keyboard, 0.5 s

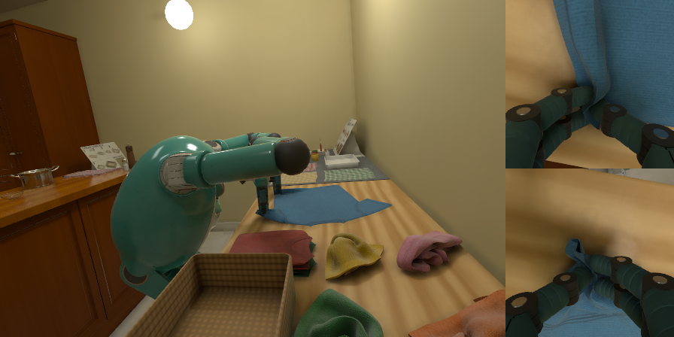R -1 338 968, -3 100 0, 1 0 100, 0, tips 0 -7 145, 12 8 146, -12 10 146. L 74 351 1238, -4 100 0, -1 0 -100, 0, tips 0 8 145, 12 -5 146, -12 -5 146. Base. Camera 1156, -2 18 98, 99 12 0

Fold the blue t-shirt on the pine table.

R> d21 r47 j4 L> d9 r20 j5
